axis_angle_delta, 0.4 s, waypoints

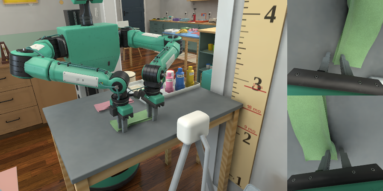R 671 -124 14, -7 0 -100, 100 1 -7, 26. L 671 28 14, -7 -1 -100, -100 -2 7, 27. Base. Camera 1348 -435 489, -77 48 -41, 55 83 -5

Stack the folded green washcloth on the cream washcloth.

right position: -0.5 0.0 -0.1; rotation: -0.06 0.24 -0.97 0.5; gripper: 1.4
left position: -0.4 0.0 0.0; rotation: -0.07 0.04 -1.00 0.4; gripper: 1.6
base: 0.0 0.0 0.0
